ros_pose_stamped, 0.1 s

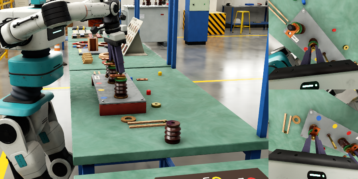R 458 -82 184, 15 11 -98, -59 80 0, 18. L 378 145 182, 0 0 -100, 97 -24 0, 18. Base. Camera 761 -1531 532, -16 95 -28, 99 17 0
right_pose: {position: {x: 0.4580, y: -0.0822, z: 0.1837}, orientation: {x: -0.311, y: 0.946, z: 0.030, w: 0.090}}
right_gripper: {position: 0.0183}
left_pose: {position: {x: 0.3778, y: 0.1455, z: 0.1820}, orientation: {x: -0.788, y: -0.616, z: -0.001, w: 0.002}}
left_gripper: {position: 0.0183}
base: {forward: 0.0000, left: 0.0000, turn_left: 0.000}

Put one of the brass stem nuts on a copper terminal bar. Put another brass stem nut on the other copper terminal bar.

right_pose: {position: {x: 0.4582, y: -0.0821, z: 0.1800}, orientation: {x: -0.311, y: 0.946, z: 0.030, w: 0.091}}
right_gripper: {position: 0.0333}
left_pose: {position: {x: 0.3778, y: 0.1457, z: 0.1783}, orientation: {x: -0.788, y: -0.616, z: -0.001, w: 0.001}}
left_gripper: {position: 0.0000}
base: {forward: -0.0002, left: 0.0000, turn_left: 0.000}
